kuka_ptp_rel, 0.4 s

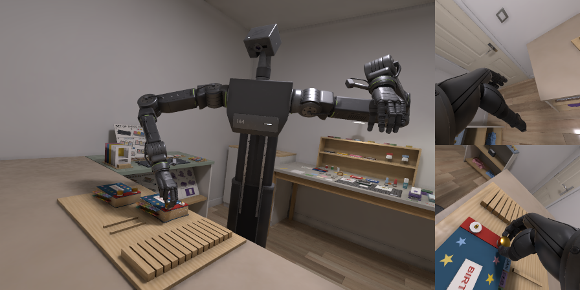R joints 50 71 -93 110 78 -23 -25, 382 -244 75, -1 -2 -100, 51 86 -2, 18, tips 13 25 104, 20 56 105, 5 56 105, -8 34 48, -18 34 43. L joints -49 82 72 133 80 -80 36, 396 361 419, 0 0 -100, -100 0 0, 81, tips 13 10 103, 18 -89 104, 3 -90 105, -11 -90 102, -24 -88 86. Torso joints 846. Base. Camera 1102 124 400, -96 -27 -12, -28 95 10

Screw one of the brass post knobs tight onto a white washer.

R: PTP_REL {A1 -27.00, A2 -4.09, A3 25.68, A4 9.53, A5 -49.21, A6 -24.11, A7 66.46}
R: GRIP(3.4)
R: SET_index({index_x -0.4, index_y -1.4, index_z -0.3})
R: SET_ring({ring_x -0.9, ring_y 1.2, ring_z -1.1})
R: SET_little({little_x -0.2, little_y 0.9, little_z -0.9})
L: PTP_REL {A1 0.07, A2 -0.19, A3 0.10, A4 0.02, A5 0.10, A6 -0.10, A7 -0.17}
